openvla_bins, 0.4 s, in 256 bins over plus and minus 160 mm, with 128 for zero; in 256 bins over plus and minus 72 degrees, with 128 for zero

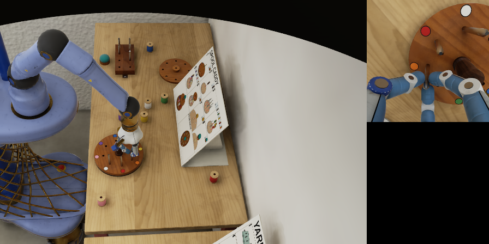R -201 113 1731, -6 65 76, -46 -69 56, 8, tips 0 -13 146, 9 5 146, -11 6 146. Base. Camera 1512, 7 -62 -78

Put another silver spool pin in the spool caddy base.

129 117 115 128 128 128 26 128 128 128 130 129 128 127 129 128 128 128 128
